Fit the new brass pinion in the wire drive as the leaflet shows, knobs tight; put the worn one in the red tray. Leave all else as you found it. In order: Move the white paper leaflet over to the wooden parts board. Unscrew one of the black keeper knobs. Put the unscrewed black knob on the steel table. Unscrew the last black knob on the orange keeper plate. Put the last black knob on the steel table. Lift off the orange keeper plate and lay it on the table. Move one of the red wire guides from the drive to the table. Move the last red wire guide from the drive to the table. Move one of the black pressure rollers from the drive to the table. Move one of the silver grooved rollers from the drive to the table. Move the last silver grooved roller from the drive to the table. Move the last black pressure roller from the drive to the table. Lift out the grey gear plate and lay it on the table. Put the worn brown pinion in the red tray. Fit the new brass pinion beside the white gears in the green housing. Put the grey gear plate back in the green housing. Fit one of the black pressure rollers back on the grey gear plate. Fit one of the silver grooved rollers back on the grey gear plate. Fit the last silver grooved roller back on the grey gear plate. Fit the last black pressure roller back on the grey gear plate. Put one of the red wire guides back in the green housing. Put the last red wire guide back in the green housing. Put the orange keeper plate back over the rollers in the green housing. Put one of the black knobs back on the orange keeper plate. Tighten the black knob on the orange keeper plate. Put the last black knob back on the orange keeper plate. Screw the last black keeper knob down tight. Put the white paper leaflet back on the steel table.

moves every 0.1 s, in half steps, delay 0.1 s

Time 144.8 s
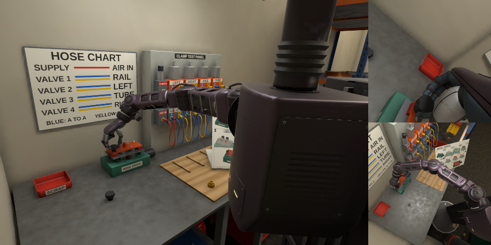C517 R428592452500600500419500442025t514520605i520558605m505557605r492535548l482535543e504534439

Rt498509498i500496499m501496499r500501499
hold
R500498497500502500500t499505499i500498500m500498500
R500498497500508500500t501501500i499500500m499499500r500499501
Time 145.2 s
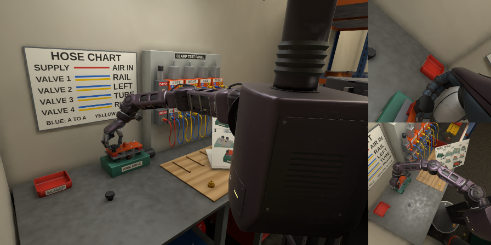C517 R428592452500600500419500441025t513520605i520557605m505558605r492535547l482535543e503535439

R502498496500522500500t501498500i500502500m499502500
R503498498500544500500t501497500i500504500m500504500
R502498499502564499500t501495500i500506500m500506500r500500501l500500501
R503498498502576499500t500496500r500500503l500499504
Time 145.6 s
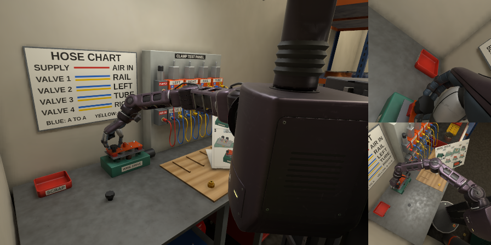C517 R428592452500600500411500454029t513517605i520559605m504559606r492534548l482535543e508534441

R502498496501580502500t499498500
R502498496500582503500m501501500r500499505
R500498497498580501500l501498503
R499498496498580501500r500500504l501499503
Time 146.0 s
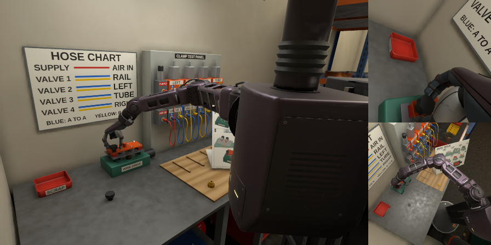C517 R429592452501600500401501511037t513514605i520564605m505564606r492534552l482534546e515530444

R499498498500590500500r500500502
R499500498501604502500
R499498498503614500500r500500501l500500501
R499498498503618500500e423500467
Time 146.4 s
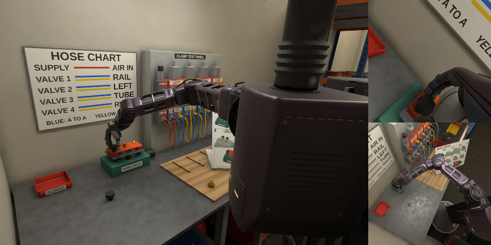C517 R428592452500600499427501568037t513514605i520564605m506564606r492534555l483533549e512529443

R500498497502616499500e415490459
R500500497502610499500e407476449
R503502498500608497500
R504498499500610497500e389454411
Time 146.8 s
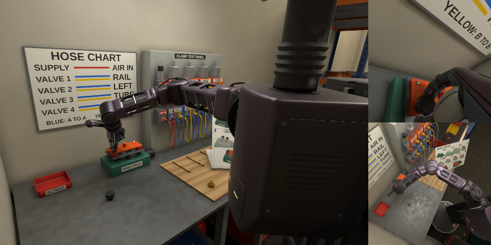C517 R428592452500600499494501600037t513514605i520564605m506564606r492534556l482532550e497528436

R502494499502598499500e396460400
R496486498504562502500
R496488498501526502500
hold
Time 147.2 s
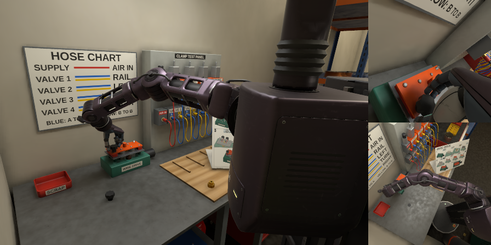C517 R428592452500600500547500588037t513514605i520564605m506564606r492534556l482532550e480521420

hold
R502498496500498500500t500503500i500498500m500497500
Rt500506500i500495500m500494500
R502498496500496500500
